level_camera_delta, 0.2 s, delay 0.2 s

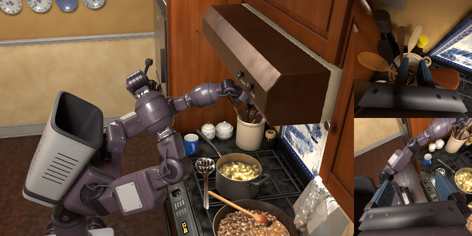R -129 677 1391, 12 61 79, 99 -1 -15, 94. L 396 943 1813, 78 57 26, 35 -5 -94, 22. Camera 2139, 0 50 86, 100 1 0

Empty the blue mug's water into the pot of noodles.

R500500500 L465471473516492472500
